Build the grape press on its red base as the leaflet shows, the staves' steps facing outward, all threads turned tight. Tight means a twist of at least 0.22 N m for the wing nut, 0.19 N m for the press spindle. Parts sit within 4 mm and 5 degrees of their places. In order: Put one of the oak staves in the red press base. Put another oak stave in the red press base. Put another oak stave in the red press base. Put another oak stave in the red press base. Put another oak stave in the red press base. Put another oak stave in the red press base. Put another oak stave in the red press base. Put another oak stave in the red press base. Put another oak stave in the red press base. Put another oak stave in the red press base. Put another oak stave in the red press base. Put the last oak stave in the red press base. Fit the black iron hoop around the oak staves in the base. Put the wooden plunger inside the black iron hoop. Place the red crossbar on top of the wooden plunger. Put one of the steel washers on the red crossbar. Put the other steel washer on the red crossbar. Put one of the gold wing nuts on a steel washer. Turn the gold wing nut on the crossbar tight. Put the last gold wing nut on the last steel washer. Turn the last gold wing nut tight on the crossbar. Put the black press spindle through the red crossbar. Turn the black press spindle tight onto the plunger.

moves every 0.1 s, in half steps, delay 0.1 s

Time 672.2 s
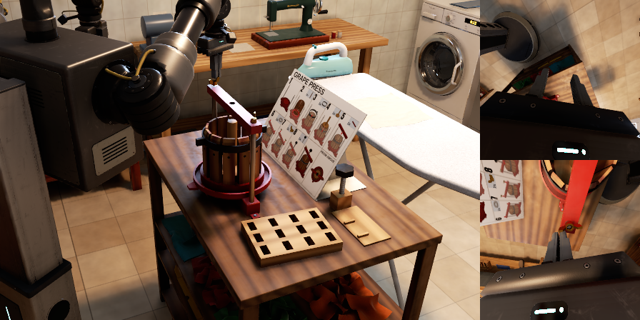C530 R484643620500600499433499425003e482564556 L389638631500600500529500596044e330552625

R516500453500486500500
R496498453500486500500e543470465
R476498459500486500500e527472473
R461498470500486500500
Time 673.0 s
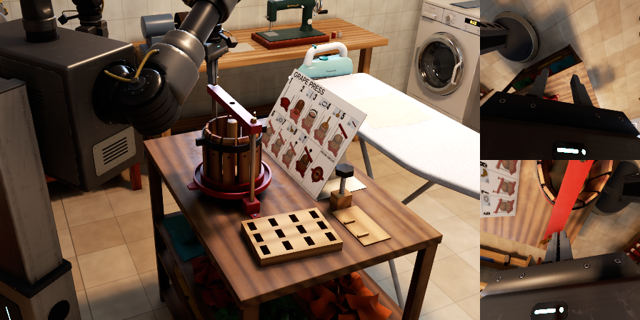C530 R480643609501600500448500414003e491557549 L389638631500600500529500596044e330552625

R485500545500486500500
R504500545500486500500
R520500542500486500500
R537502530502488499500
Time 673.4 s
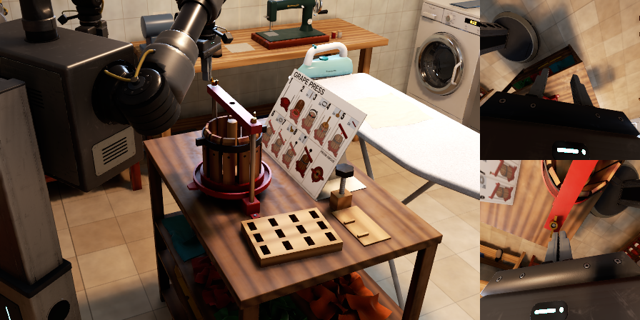C530 R476643617500600499457499410002e482560554 L389638631500600500529500596044e330552625

R545502515502488499500
R546500494503486501500e530506495
R543500478500486500500e541500485
R534500462500488500500e553492477
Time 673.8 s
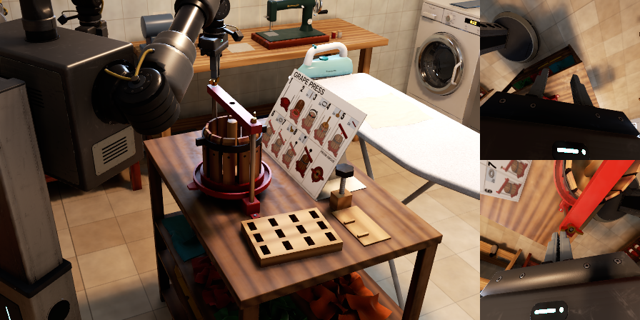C530 R483643620500600500466500406003e481563556 L389638631500600500529500596044e330552625

R519500454500488500500 L504498499
R498500454500486500500
R480498456499486498500
R462498468500486500500
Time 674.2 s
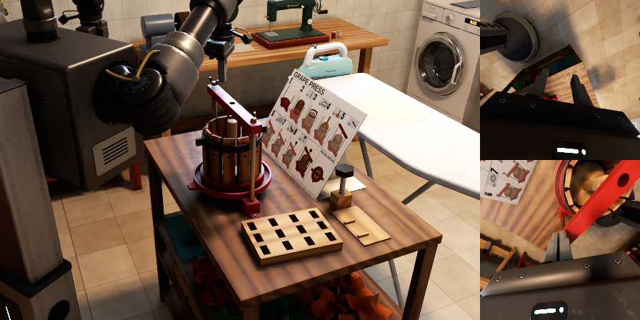C530 R488643613500600500474500403002e492560550 L389638631500600500529500596044e330552625

R455498485498486501500 L496500499
R453500504498486501500
R456502520498486501500
R465500536500486500500
